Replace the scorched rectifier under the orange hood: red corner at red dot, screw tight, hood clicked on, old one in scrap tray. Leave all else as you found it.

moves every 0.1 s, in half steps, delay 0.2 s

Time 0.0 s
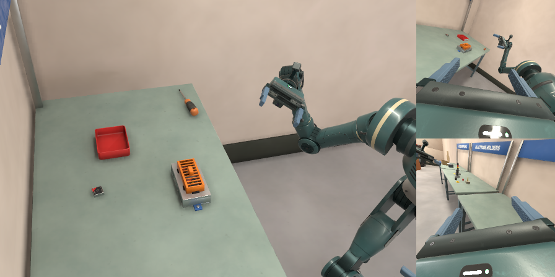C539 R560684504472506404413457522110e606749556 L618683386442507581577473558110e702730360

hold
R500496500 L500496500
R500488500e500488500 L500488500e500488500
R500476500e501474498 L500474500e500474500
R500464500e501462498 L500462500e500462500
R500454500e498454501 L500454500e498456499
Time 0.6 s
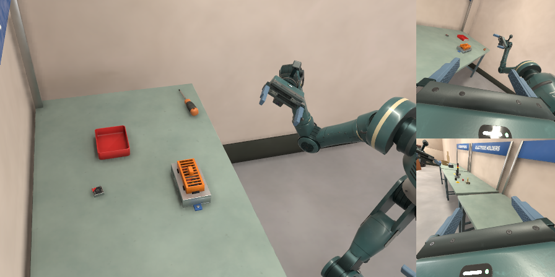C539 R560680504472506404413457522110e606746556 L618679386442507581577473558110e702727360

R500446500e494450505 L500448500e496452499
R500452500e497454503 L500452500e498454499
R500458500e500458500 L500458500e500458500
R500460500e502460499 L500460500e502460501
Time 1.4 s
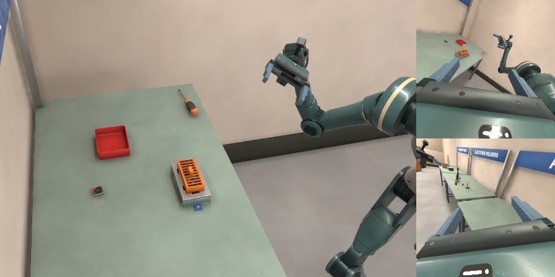C539 R560661504472507404413457522110e605727557 L618660386442508581577473558110e701708360

R500458500e500458500 L500458500e500458500
R500458500e500458500 L500458500e500458500
R500460500e500460500 L500460500e500460500
R500462500e501462498 L500462500e500462500
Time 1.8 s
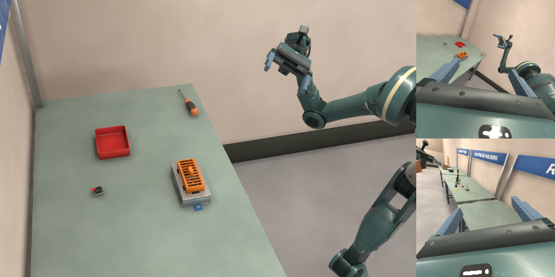C539 R560651504472507404413457522110e605717557 L618650386442508581577473558110e701699360

R500462500e502462499 L500462500e502462501
R500468500e506466495 L500468500e504464501
R500480500e507478496 L500480500e504476501
hold
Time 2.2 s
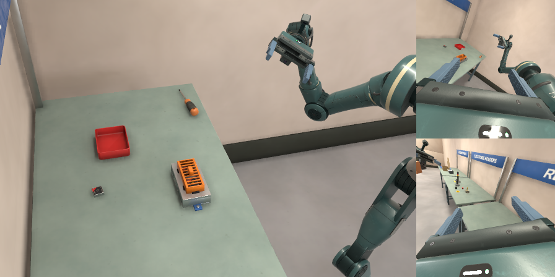C539 R560644504472506404413457522110e605709557 L618643386442508581577473558110e702690360

hold
hold
hold
hold
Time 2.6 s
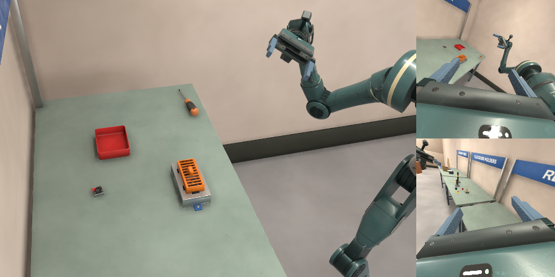C539 R560644504472506404413457522110e606708556 L618642386442507581577473558110e702689360

hold
B501498499
B503495498
B506492496
B508488495
B509485493
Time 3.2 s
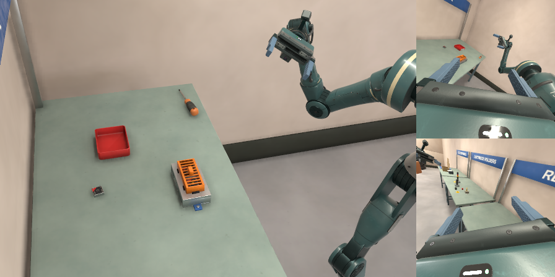C539 R559643505472506404413457523110e604708558 L616642386442507581577473557110e699689361

B511482492
B513479490
B515476489
B517474488
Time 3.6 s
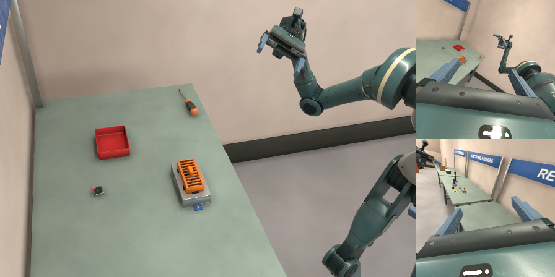C539 R551643510470506405413457525110e598708563 L606642391444507583578473556110e688689364

B518471487
B519469485
B521467484
B522465484
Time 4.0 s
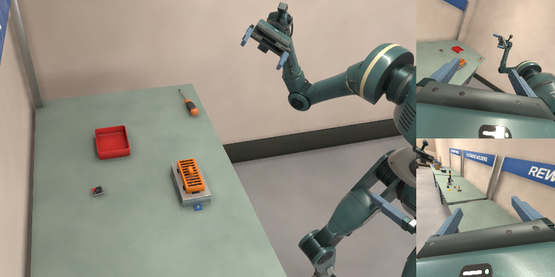C539 R538643522466507406414457528110e587708571 L587642400448507585581473552110e670689369

B523463484
B523462483
B524462482
B525461482
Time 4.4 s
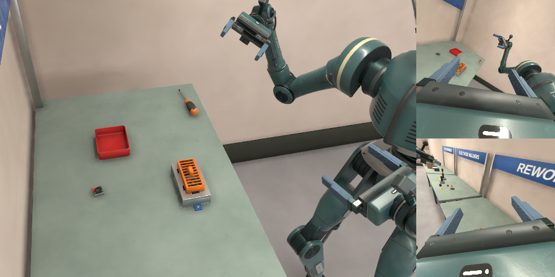C539 R524643534462506408416457532110e575708582 L569642410451507587583473549110e647689376

B525460482
R500500500 B525460481
B524460481
B524461482
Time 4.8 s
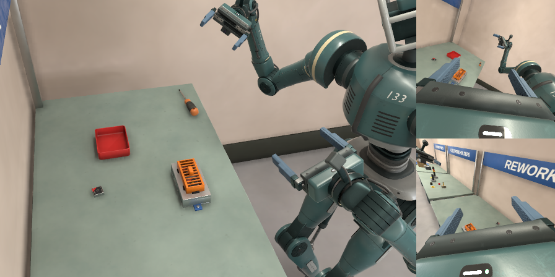C539 R509644550457507410418457536110e561708596 L546642423456507590586473544110e622689386

B524461483
B524462483
B523464483
B522465483
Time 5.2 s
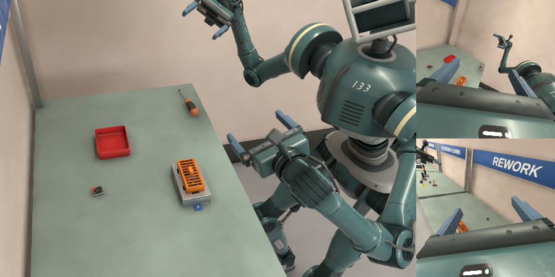C539 R494643566452507413420457541110e549708609 L524642438461507592588473539110e598689396

B521467484
B519469486
B518471487
B516474488
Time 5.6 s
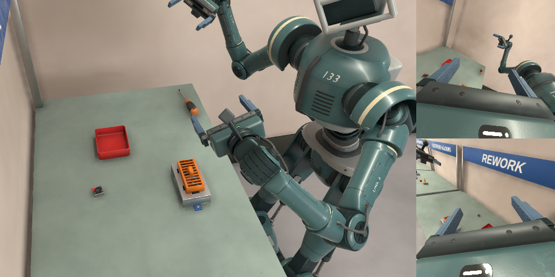C539 R482644582448507415422457545110e539708621 L506642452466508594590473535110e578689406

B515477489
B513479490
B512482492
B510485493
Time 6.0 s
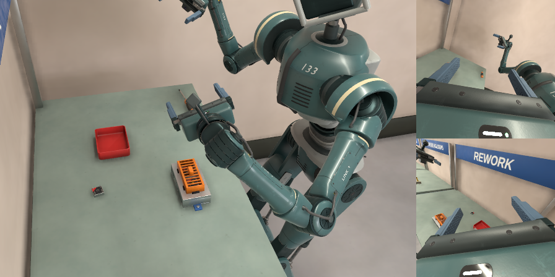C539 R472643595444507417424457548110e532708631 L491642464470507595591473531110e564689414

B507488495
B505492496
B503495498
hold
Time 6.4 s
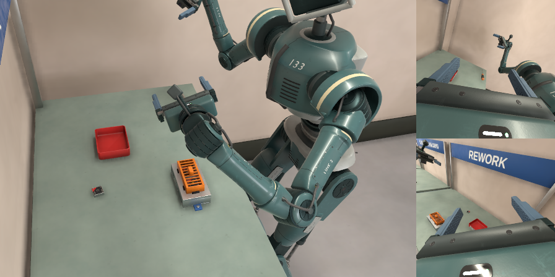C539 R468644600443506418424457549110e529708635 L485642470471508595591473530110e557689419

hold
hold
hold
hold
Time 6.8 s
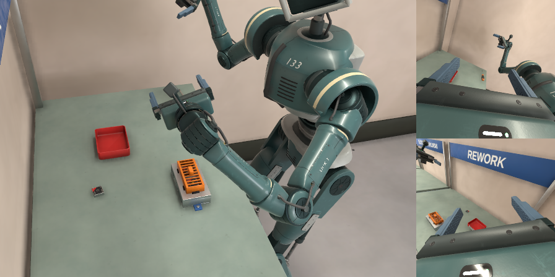C539 R468643601443506418424457549110e529708636 L485642470471507595591473530110e556689419

R499508498504500499460 L501510504496500499460
R497520495509500496460 L504526507494502500460
R495536490517498492460 L506548514487502501460
R492550485522496490467 L509566519481502501460
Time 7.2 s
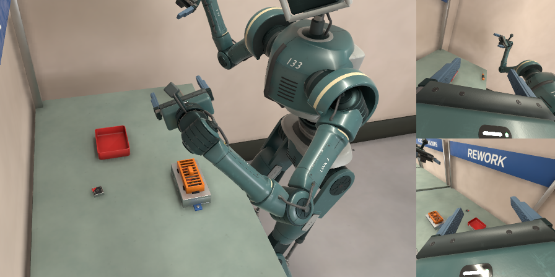C539 R468645600443510418424456548098e529708636 L485645471472510595592473530098e557690419

R490562483529496487500 L513584527475504501460
R491572481533496487500 L514596529471504500460
R494574484533496487500 L516602530468504501500
R499574487534494485500 L516602530470506502500
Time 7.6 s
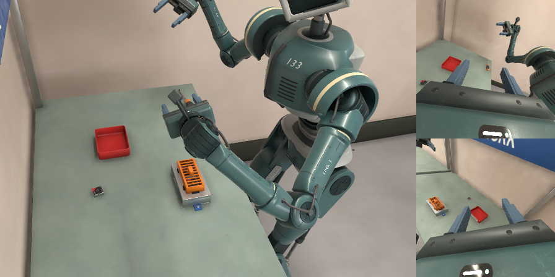C539 R466658597447531421419454536065e532707639 L487662476474526593592479532062e562694418

R503574488534492485500 L514602529470506502500
R507574492534492485500 L514602529470504502500
R510574495534490485500 L514602529468504501500
R515572498532488484500 L515600527470504502500
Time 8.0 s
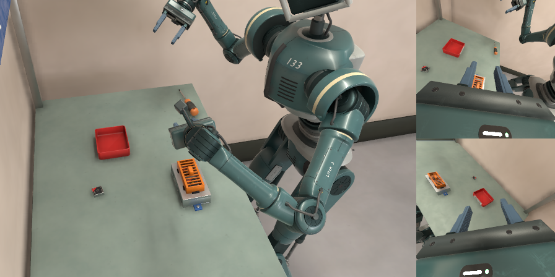C539 R466674594455555429413456521065e535704642 L491684483477546586594488532040e567698418

R519572499532488484500 L513600527470504502500
R522572502532486484500 L514598525470504502500
R526570505529486486500e522472525 L512590522475504501500
R529570508530486484500e525468528 L508580517481502501500
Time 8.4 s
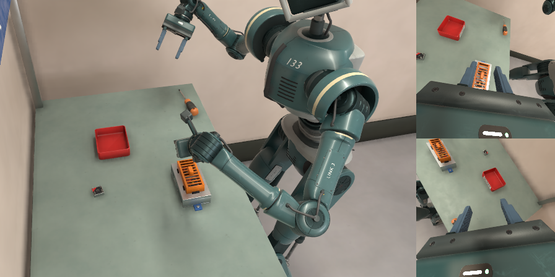C539 R471692594471577443407464500065e538701646 L494708489479565573595497531040e569701419

R535570510530484484500e519474520 L505560512487502501500
R537568511528482483500e517470521 L503542505493502502500
R540570514526482482500e518464524 L501524502498500501500
R543568517526480482500e515468519 L502510501
